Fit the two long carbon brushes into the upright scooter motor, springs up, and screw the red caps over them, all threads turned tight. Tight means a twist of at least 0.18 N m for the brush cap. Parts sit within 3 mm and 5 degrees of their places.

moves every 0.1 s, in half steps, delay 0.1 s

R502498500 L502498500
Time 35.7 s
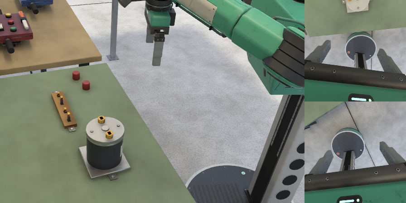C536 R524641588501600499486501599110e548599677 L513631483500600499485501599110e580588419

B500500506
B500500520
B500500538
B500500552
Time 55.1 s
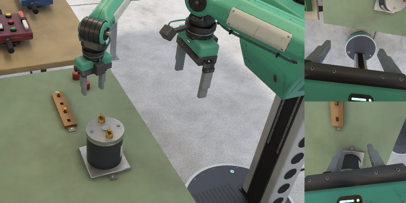C536 R468692522500600500570500571055e504619604 L536631451500600499460501592110e618588408

R468526597502462500500
R471524596500462500500e502516566
R469524595500462500500e505514563
R469524593500462500500e508516562
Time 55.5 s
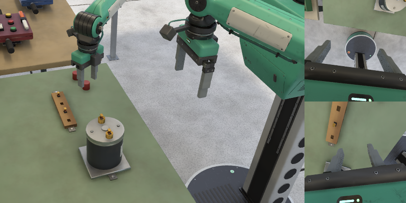C536 R462697539500600500551500586055e505622620 L536631451500600499460501592110e618588408

R469526595500462498500e509516556
R468524597500462500500e511516556
R468526599502462500500
R467526601502464500500
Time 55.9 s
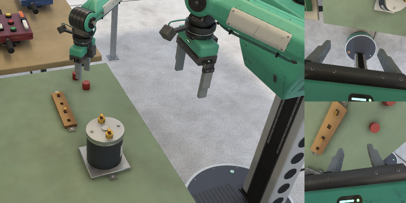C536 R454703562500600500522500598055e508625633 L536631451500600499460501592110e618589408

R467528603500466500500
R467528601500470500500
R470534591500474500500
R475540576502480500500
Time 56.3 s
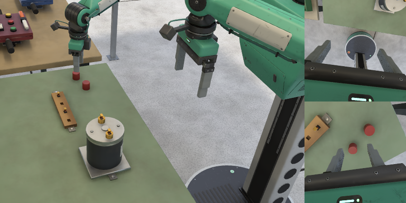C536 R447710582500600499501501600055e511629644 L536631451500600499460501592110e617589408

R484540550502488500500
R494534525
R500518508
R501504502
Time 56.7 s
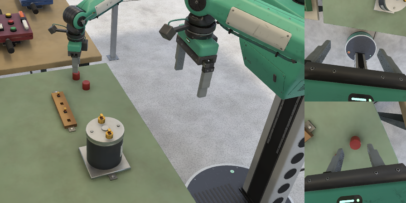C536 R445716587500600500498500600055e512633646 L536631451500600499460501592110e617589408

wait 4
R502498499
R503498497
hold
hold
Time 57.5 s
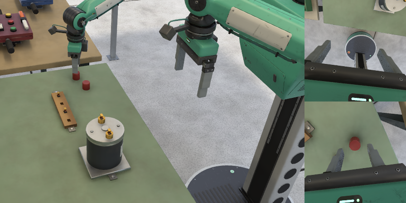C536 R445716587500600500498500600055e512633645 L536631451500600499460501592110e617589408

hold
R502510500
R502522500e493506486
R502532500
R502534499
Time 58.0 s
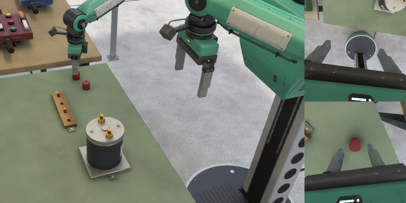C536 R445721587500600500498500600055e511634644 L536631451500600499460501592110e617588408

R502532500
R502522500
R502510500
hold
